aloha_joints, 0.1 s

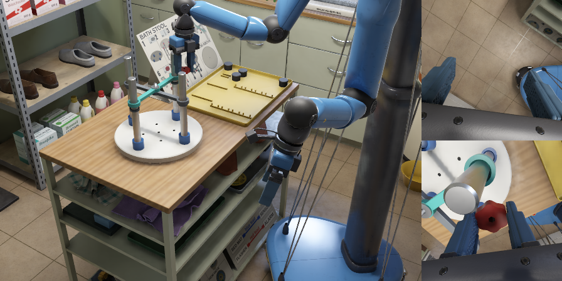R joints 0 21 92 4 -111 -119, 561 -201 250, 4 6 -100, -86 -50 -7, 40. L joints 44 -3 118 11 -101 124, 379 450 231, 30 4 -95, -24 -96 -12, 94. Torso joints 842. Base. Camera 595 1431 1047, -6 -83 -56, -100 8 -1
[0.770, -0.048, 2.059, 0.184, -1.755, 2.162, 1.00, -0.001, 0.371, 1.607, 0.069, -1.938, -2.070, 0.42, 0.842, 0.000, 0.000, 0.000]

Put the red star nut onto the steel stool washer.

[0.771, -0.048, 2.059, 0.185, -1.756, 2.162, 1.00, -0.063, 0.520, 1.404, 0.044, -1.892, -2.310, 0.01, 0.842, 0.000, 0.000, 0.000]
